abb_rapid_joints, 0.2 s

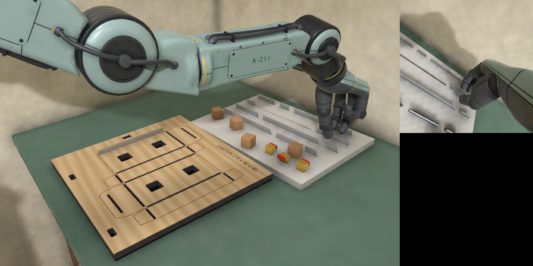R joints 19 51 38 9 -51 -15, 853 -220 41, 4 -1 -100, 99 -13 4, 15, tips 19 39 149, 31 73 150, 8 73 150, -13 49 80. Torso joints 623. Base. Camera 142 -534 447, 61 63 -48, 70 -71 -5
MoveAbsJ [19.1,50.6,38.4,9.4,-50.9,-15.2], vmax, fine, tool0;
g_MoveTo 15.2;
Set_thumb [19.4,38.8,148.8];
Set_index [31.2,73.1,149.6];
Set_middle [8.2,73.0,149.6];
Set_ring [-13.4,48.5,79.5];
Set_torso [622.9];
Set_base [0.0,0.0,0.0];

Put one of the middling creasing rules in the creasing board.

MoveAbsJ [19.1,50.8,36.6,9.6,-49.2,-15.6], vmax, fine, tool0;
g_MoveTo 6.3;
Set_thumb [19.3,43.3,148.8];
Set_index [31.2,69.7,149.6];
Set_middle [8.2,67.8,149.6];
Set_ring [-13.4,48.7,79.1];
Set_base [-0.1,0.0,0.0];
